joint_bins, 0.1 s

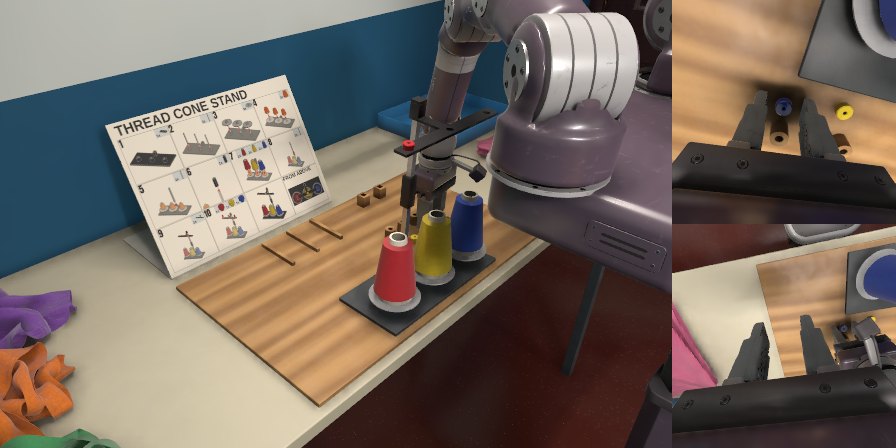R joints 11 5 53 115 0 7 -12, 289 -235 211, -1 0 -100, -1 100 0, 36. L joints -40 73 22 58 0 26 45, 410 -106 30, -1 0 -100, -9 100 0, 36. Torso joints 863. Base. Camera -178 746 656, 61 -59 -53, -70 -71 0

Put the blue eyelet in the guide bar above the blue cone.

128 128 128 128 128 128 128 97 128 128 128 127 128 129 128 31 128 128 128 128
